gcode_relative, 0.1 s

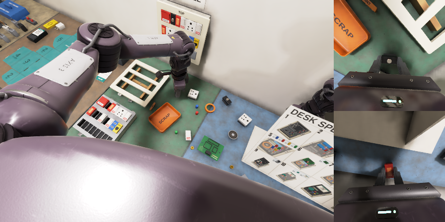R 551 -424 37, 0 0 -100, -2 100 0, 21. L 573 108 38, 1 0 -100, 92 39 1, 44. Base. Camera 119 17 711, 43 14 -89, 30 -95 0

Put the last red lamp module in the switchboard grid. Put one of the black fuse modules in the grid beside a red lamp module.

T1 G91 G1 X0.2 Y0.8 Z9.5 A0.2 B-0.4 C0.5 S0.0
T2 G91 G1 X-4.5 Y1.9 Z19.0 A0.1 B0.0 C-1.0 S33.8
